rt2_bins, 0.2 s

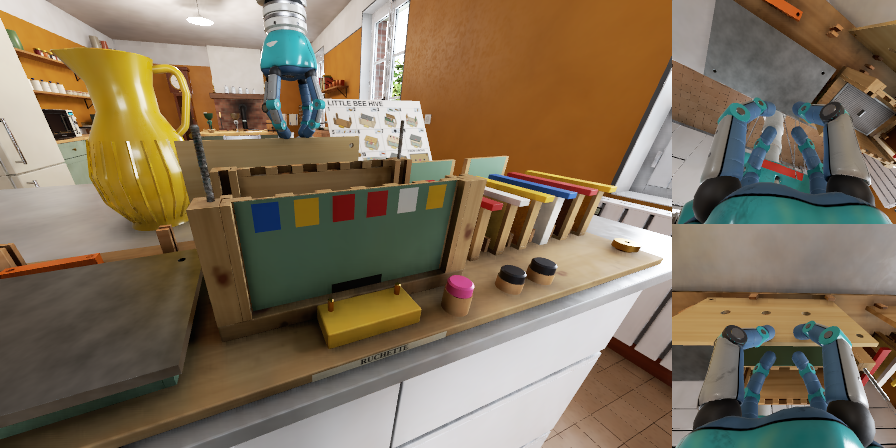R 587 -87 188, -4 -2 -100, -67 -74 4, 32, tips 0 -23 123, 23 0 123, 0 23 123, -23 0 123. L 409 168 259, 1 0 -100, 97 -22 1, 30, tips 0 22 123, 22 0 123, 0 -22 123, -22 0 123. Base. Head -17 24. Camera 165 -27 209, 87 -27 -41, -30 -96 0

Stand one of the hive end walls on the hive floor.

0 128 117 140 128 128 128 190 128 128 128 128 128 128 128 128 128 128 128 128 128 128 128 128 128 128 194 128 128 128 128 128 128 128 128 128 128 128 128 128 128 128 128 128
